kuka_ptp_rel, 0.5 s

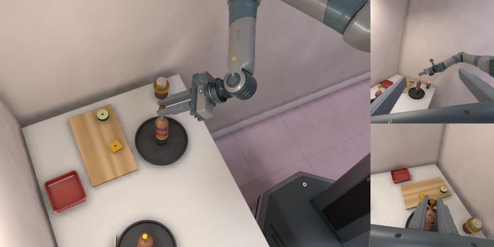R joints 71 77 -95 131 19 -81 -78, 565 -509 243, 64 -44 -63, -56 -83 0, 21. L joints 30 34 1 139 -74 68 9, 429 95 524, 12 -99 -7, -91 -14 38, 128. Torso joints 893. Camera 859 -4 1285, -28 -37 -89, -86 50 6

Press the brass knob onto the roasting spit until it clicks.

R: PTP_REL {A1 -1.65, A2 -0.65, A3 -0.68, A4 -1.13, A5 -1.93, A6 0.89, A7 1.34}
R: GRIP(0.0)
